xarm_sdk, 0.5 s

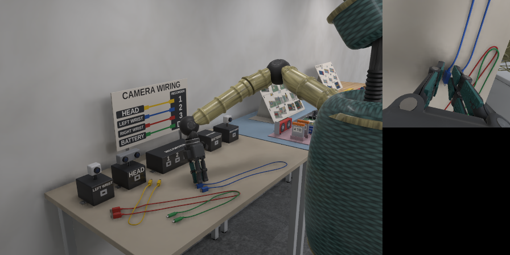R 674 -34 855, -33 12 -94, -89 30 35, 21. Base. Camera -121 969 1485, 61 -73 -30, -77 -63 -3
arm.set_servo_cartesian([674.2, -34.5, 855.4, 159.5, 0.4, -108.7])
arm.set_gripper_position(156)
base.move(0.0, 0.0, 0.0)

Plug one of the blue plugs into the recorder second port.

arm.set_servo_cartesian([661.1, -31.1, 846.2, 160.1, 0.2, -108.8])
